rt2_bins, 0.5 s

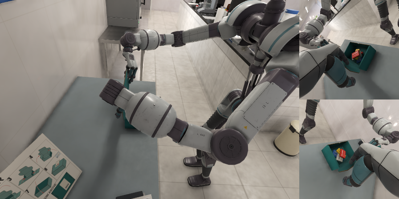R 701 -166 979, 26 14 -95, -42 91 2, 35, tips 21 20 154, 22 97 155, 8 54 93. L 709 164 980, 25 -16 -96, 47 88 -2, 35, tips 21 -20 153, 22 -96 154, 8 -54 93. Base. Camera 637 792 1575, -8 -77 -63, -100 4 8

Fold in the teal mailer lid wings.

0 126 157 127 130 124 96 180 128 128 128 128 128 128 128 128 128 124 98 127 126 124 159 179 128 128 128 128 128 128 128 128 128 128 128 128
